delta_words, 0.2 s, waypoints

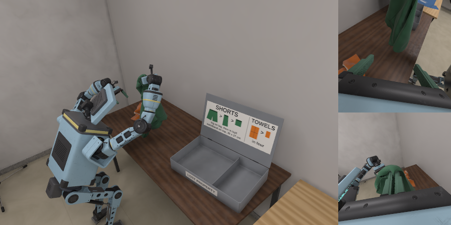R -236 672 1567, -43 27 86, 90 0 44, 5. L -494 942 1773, 64 65 -42, -54 -1 -84, 110. Base. Camera 1267, -5 53 85, 100 9 0

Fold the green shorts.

R up 1 tipaway 0 close 5 L down 1
